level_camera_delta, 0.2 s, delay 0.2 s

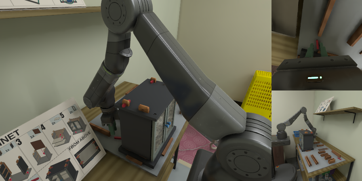R -118 550 605, 10 99 -1, 14 0 99, 20. Base. Camera 614, -1 48 88, 100 2 0

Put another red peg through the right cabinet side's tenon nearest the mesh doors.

R503529502 B500500500
